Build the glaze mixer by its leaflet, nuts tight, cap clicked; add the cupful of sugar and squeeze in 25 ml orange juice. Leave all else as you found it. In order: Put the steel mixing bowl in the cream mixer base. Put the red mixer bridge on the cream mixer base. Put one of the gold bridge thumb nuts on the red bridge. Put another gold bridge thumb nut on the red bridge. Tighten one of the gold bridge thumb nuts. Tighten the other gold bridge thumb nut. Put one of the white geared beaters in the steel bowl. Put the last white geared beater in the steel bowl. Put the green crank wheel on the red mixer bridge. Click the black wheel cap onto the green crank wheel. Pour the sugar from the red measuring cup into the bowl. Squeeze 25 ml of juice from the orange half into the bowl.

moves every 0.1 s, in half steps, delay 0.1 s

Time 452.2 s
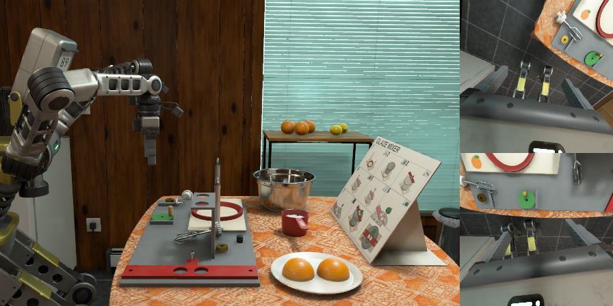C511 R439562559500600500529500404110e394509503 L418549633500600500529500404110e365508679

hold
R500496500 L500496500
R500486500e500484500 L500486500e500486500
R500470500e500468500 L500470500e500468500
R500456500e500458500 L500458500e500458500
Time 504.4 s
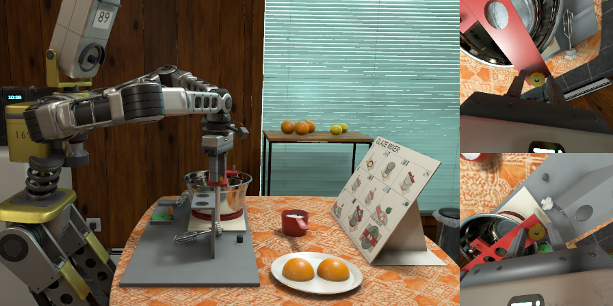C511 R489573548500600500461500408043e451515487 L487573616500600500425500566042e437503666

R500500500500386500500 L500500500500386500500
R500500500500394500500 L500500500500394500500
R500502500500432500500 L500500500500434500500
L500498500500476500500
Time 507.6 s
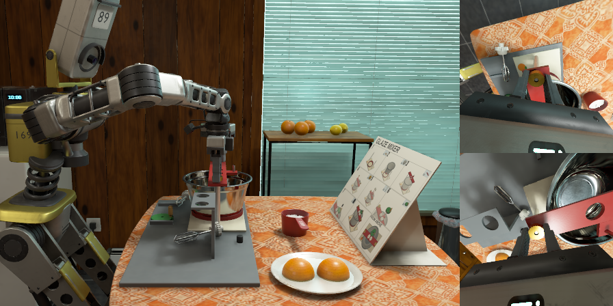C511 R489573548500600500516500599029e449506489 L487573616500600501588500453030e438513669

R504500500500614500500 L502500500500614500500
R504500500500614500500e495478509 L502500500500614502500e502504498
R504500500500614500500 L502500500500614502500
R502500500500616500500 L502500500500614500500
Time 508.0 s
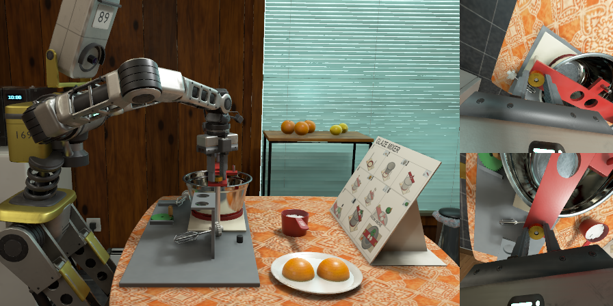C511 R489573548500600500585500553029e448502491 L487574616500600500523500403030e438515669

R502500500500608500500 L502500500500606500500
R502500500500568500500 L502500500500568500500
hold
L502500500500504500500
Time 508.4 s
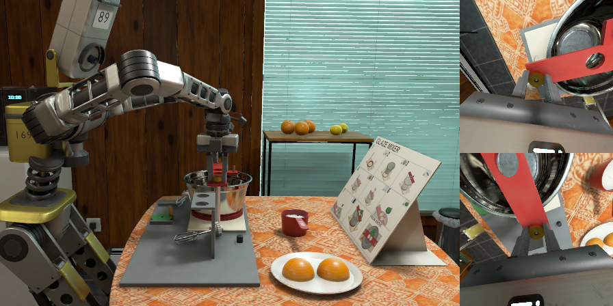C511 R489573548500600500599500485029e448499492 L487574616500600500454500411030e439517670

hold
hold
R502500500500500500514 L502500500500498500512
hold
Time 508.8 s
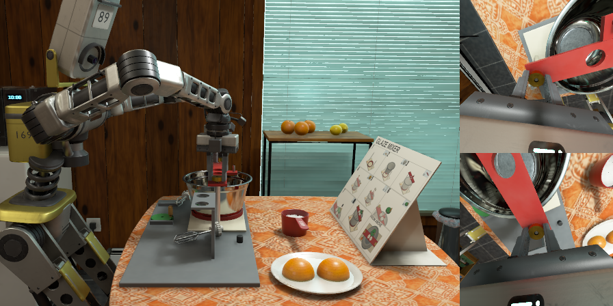C511 R489573548500600500599500484029e448499492 L487574616500600501452500412030e439517670

hold
hold
R498500500500492500500 L498500500500492500500
R500500500500452500500 L500500500500454500500e500492498
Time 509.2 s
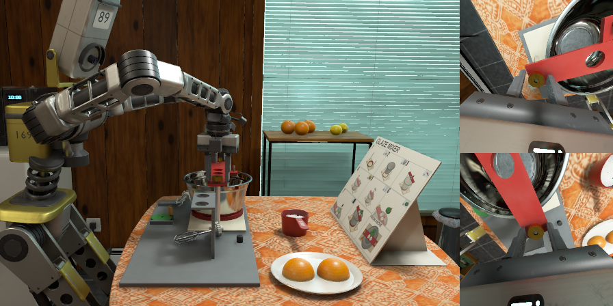C511 R489573548500600500599500484043e448499492 L487574616500600500453500412042e439517670

R500500500500410500500 L500500500500410500500
R500500498500392500500 L500500500500390500500
R500500498500388500500e503514492 L500502500500386500500e498490498
R500500500500386500500 L500500500500386500500
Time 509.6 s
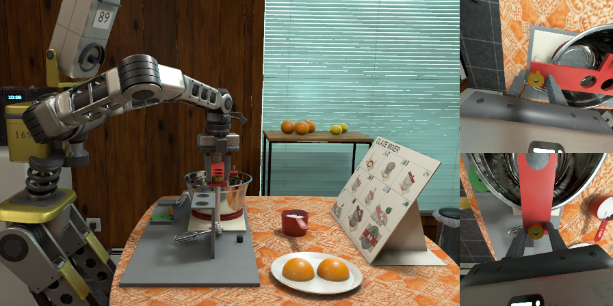C511 R489573548500600500593500537043e448502491 L487574616500600501506501400042e439516669

R500500500500384500500 L500498500500386498500
R500500500502386500500 L500500500500386498500
R500502500500386500500 L500500500500386500500e498484496
R500500500500386498500 L500500500500386500500
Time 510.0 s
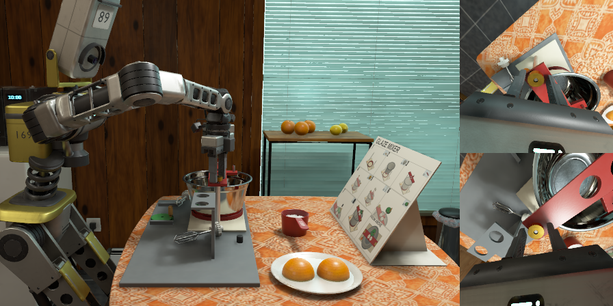C511 R489573548500600500543500591043e449505489 L487574616500600500572500430042e438514669

R500500500500386500500e502510496 L500500500500386500500
R500500500500386500500 L500500500500386500500
R500500502500386500500 L500500500500386500500
R500500500500386500500 L500502500500386500500
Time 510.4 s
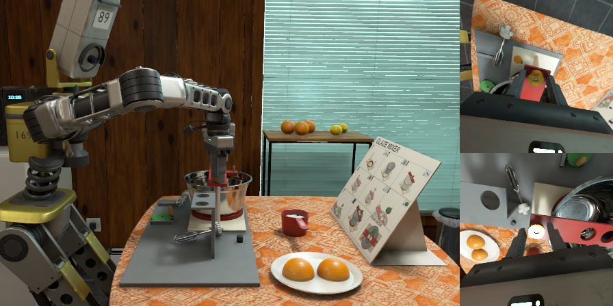C511 R489573548500600500451500587043e450508488 L487574616500600500598500519042e438511668

R500500500500386500500 L500500500500384500500
R500502500500386500500e502510496 L500498500502384498500e497484494
R500500500502386500500 L500500500502386498500
R500500500500386500500 L498500500500386500500
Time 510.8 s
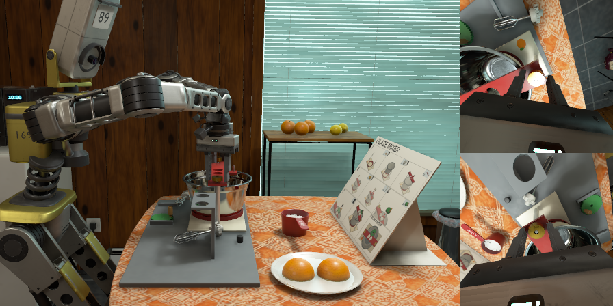C511 R489573548500600500402500521043e450511487 L487574616500600501550499586042e438509668

R500500500500386500500 L500500500500386500500e497484494
R500500500500386500500 L500500500500386500500
R500500500500386500500e502508500 L500500498500386500500
R500500500500386500500 L500500500500386500500
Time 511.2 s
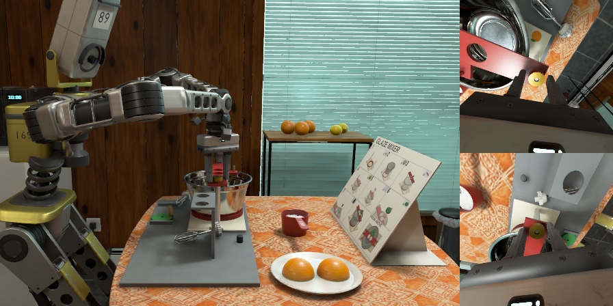C511 R489573548500600500414500449043e451514487 L487574616500600501479499598042e437506667

R500500500500386500500 L500500500500386498500
R500500500500386500500 L500500500502386498500e497480490
R500500500500386500500 L500500500500386500500
R500500500500386500500e500502500 L500498500500386500500
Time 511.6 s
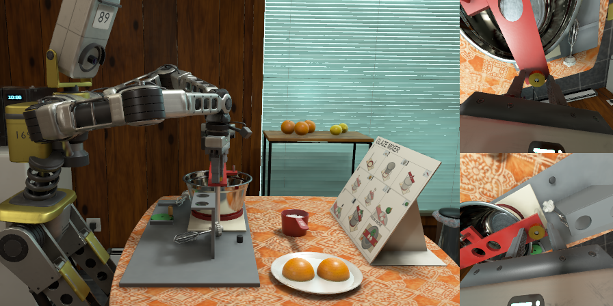C511 R489573548500600500482500402043e451516486 L487574616500600500412500548042e437502665

R500500500500394500500 L500500500500394500500
R500500500500432500500 L500500500500432500500
hold
hold
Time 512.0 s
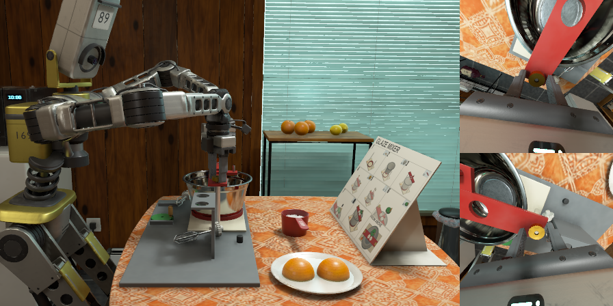C511 R489573548500600500559500419043e451517486 L487574616500600501405500469042e436499663

hold
R500500500500500500460 L500500500500500500460
R500500500500500500460 L500500500500500500460
R500500500500500500460 L500500500500500500462
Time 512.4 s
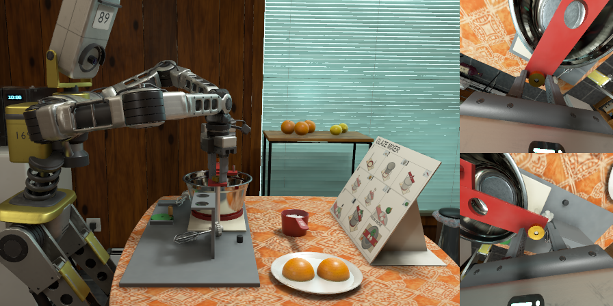C511 R489573548500600500560500420043e451517486 L487574616500600500405500468038e436499663

hold
hold
R500500500500500500471
hold
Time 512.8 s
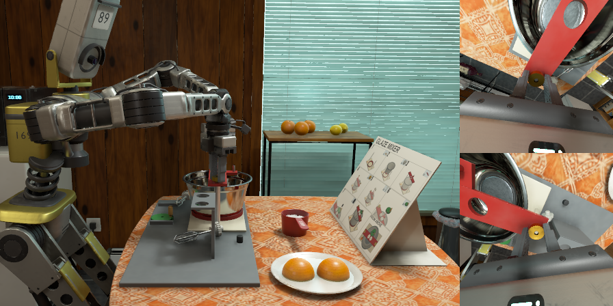C511 R489573548500600500560500420029e451517486 L487574616500600500405500468030e436499663

hold
R500500500500526500500 L502500502500526500500
R500500500500570500500 L502500500500572500500
R500500500500602500500 L502500502500602500500e503510506
R500500500500612500500 L502500502500614500500
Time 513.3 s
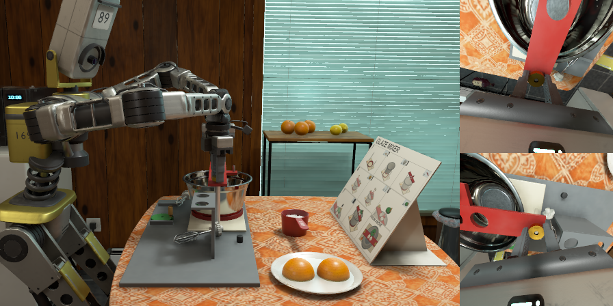C511 R489573548500600500530500405029e451517486 L487574616500600500400500501030e436501664

R500500500500614500500 L502500502500616500500
R500500500500614500500e498486502 L502500500500616500500
R500500502500614500500 L502500500500616500500
R500500502500614500500 L502500500500616500500
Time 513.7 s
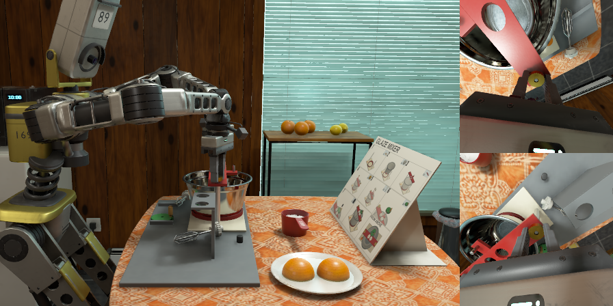C511 R489573548500600500449500414029e451515486 L486574616500600501435500576030e437504666

R500500502500614500500 L502500500500616502500
R500500502500614500500 L504500500500616502500e502510502
R500500502500616500500e499484506 L504500500500616500500
R502500502500616500500 L504500500500616500500
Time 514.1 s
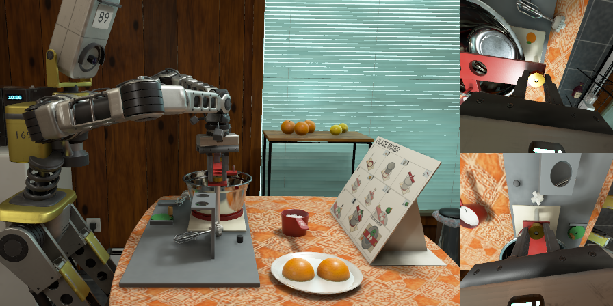C511 R489573548500600500402500482029e451513487 L486574616499600501514499599030e437507667

R502500502500614500500 L504500500498616500500
R502500502502614500500 L504500500498616500500
R502500502502614500500e496484502 L502500498498616500500
R502500502500614500500 L502500498498616500500
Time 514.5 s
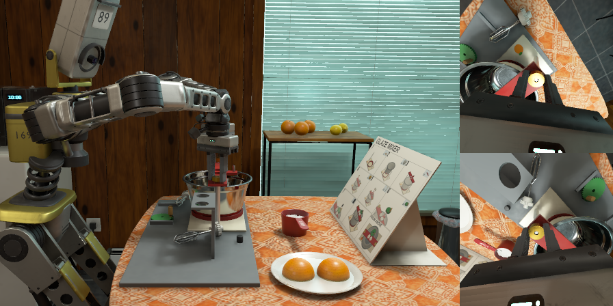C511 R489573548500600500422500562029e450511487 L486574617500600501584500554030e438510668

R502500502500614500500 L502500498498616500500e500506502
R502500502500614500500 L502500498498616502500
R502500502500614500500 L502500498500616502500
R502500502500614500500 L502500498500616502500
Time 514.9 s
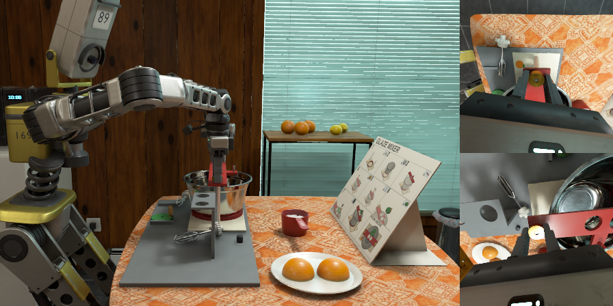C511 R489573548500600500495500600029e450507488 L487574617500600501596500473030e438512669

R504500502500614500500e497480508 L502500498498616502500
R502500500500616500500 L502500498498616502500
R502500500500616500500 L502500498500616500500
R502500500500614500500 L502500500500616500500e500504500
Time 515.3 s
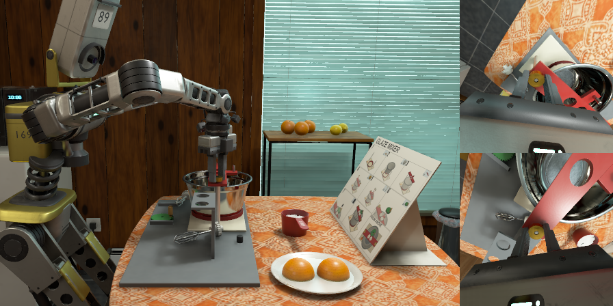C511 R489573548500600500564500577029e449504490 L487574616500600501552501415030e438515669

R502500500500614500500 L500500500500616500500
R502500500500614500500e493474513 L500500500500614500500
R502500500500590500500 L500500500500590500500
R502500500500544500500 L500500500500544500500
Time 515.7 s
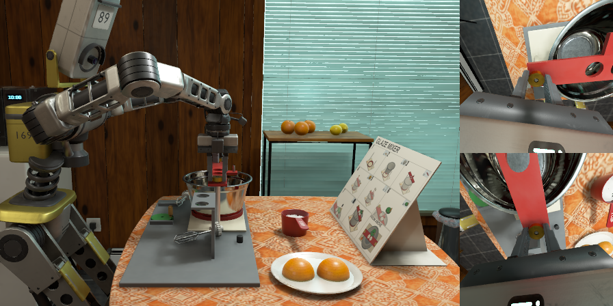C511 R489574548500600500600500503029e448500492 L487574616500600501470501405030e438516670

hold
hold
R502500500500500500514 L500500500500500500512
hold
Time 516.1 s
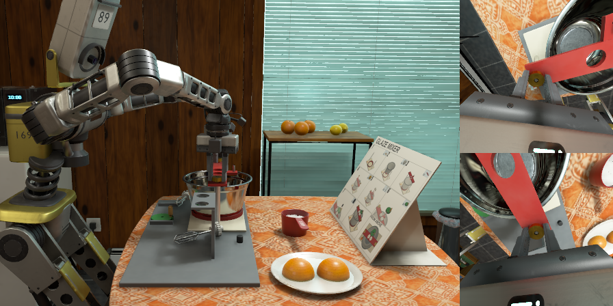C511 R489574548500600500599500483029e447498492 L487574616500600501452501412030e439517670

hold
hold
hold
hold
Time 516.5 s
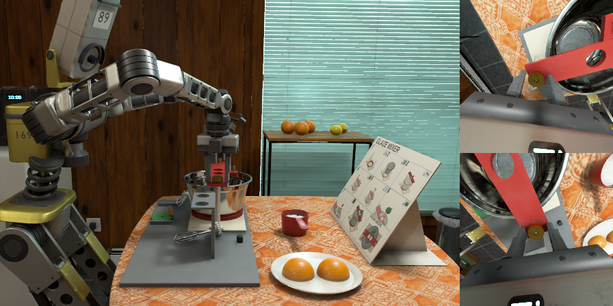C511 R489573548500600500599500483043e447498492 L487574616500600501452501412042e438517670

R498500500500492500500 L500500500500492500500
R498500500500452500500 L500500500500452500500
R500500500500410500500 L502500500500410500500
R500500500500390500500 L502500500500390500500e500488496
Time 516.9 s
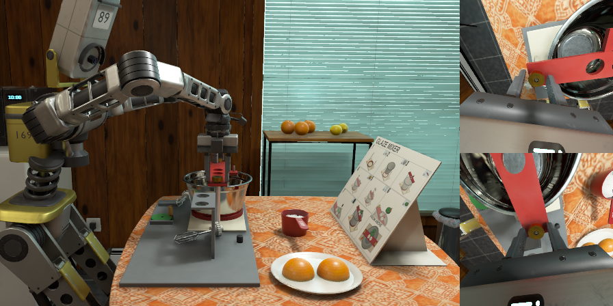C511 R489573548500600500600500507043e448499492 L487574616500600501474501403042e438517670

R500502498500386498500 L500500500500386500500
R500500500500386498500 L498500500500386500500
R500500500500386500500 L498500500500386500500
R502500500500386500500 L500500500500386500500e498486498
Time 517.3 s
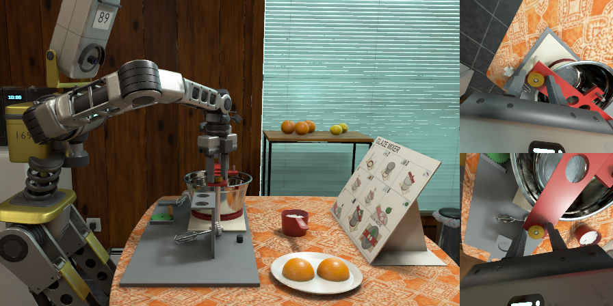C511 R489573548500600500561500579043e449504490 L487574616500600501555501417042e438515669

R500500500500386500500 L500500500500386498500
R500500500500386500500 L500500498500386498500
R500500500500386500500e502510496 L500500500500386500500
R500500500500386500500 L502500500500386500500
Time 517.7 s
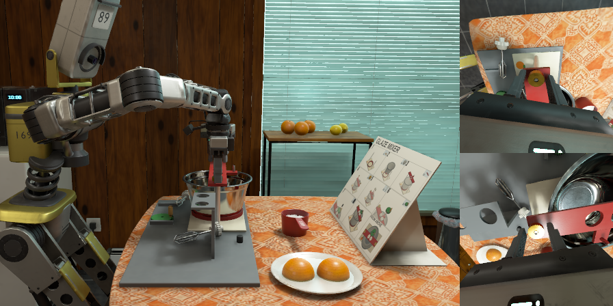C511 R489574548500600500481500598043e450508488 L487574616500600500599500486042e438512669

R500500500500386500500 L500500500500386500500
R500502500500386500500 L500500500500386500500e498486496
R500500500500386500500 L500500500500386500500
R500500500500386500500 L500500500502386498500
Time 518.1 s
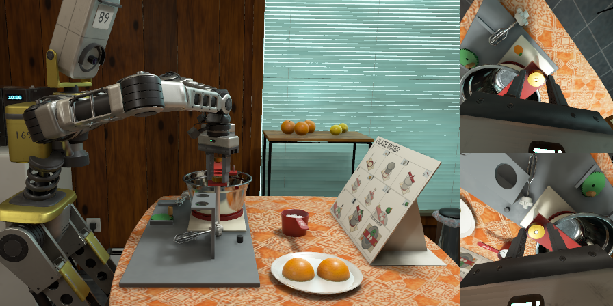C511 R489574548500600500414500550043e450510488 L487574616500600500576500565042e438510668

R500500500502386500500e500506496 L500500500502386500500
R500500500500386500500 L500500500500386500500
R500498500500386500500 L500500500500386498500e497482494
R500500500500386500500 L500500500500386498500
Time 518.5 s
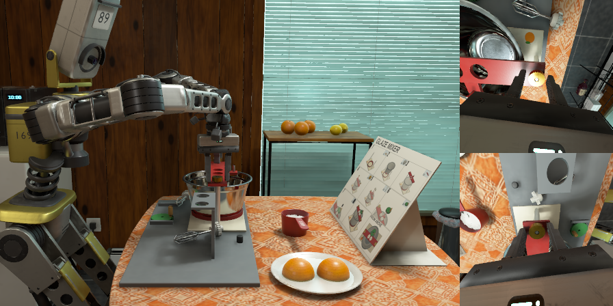C511 R489573548500600500405500468043e450512487 L487574616500600501501499600042e438508667

R500502500500386500500 L500500500500386500500
R500502500500386500500 L500500500500386500500
R500500500500386500500 L500498500500384500500
R500500500500386500500e500504498 L498498500500384500500e497480490
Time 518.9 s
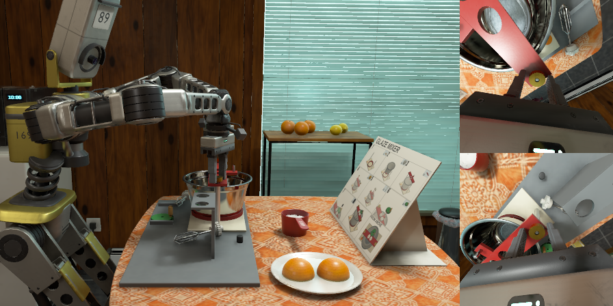C511 R489574548500600500461500408043e451515487 L487574616500600500425500566042e437505666

R500500500500386500500 L500500500500386500500
R500498500500386500500 L500500500500386500500
R500500500500394500500 L500500500500394500500
R500500500500432500500 L500500500502434500500
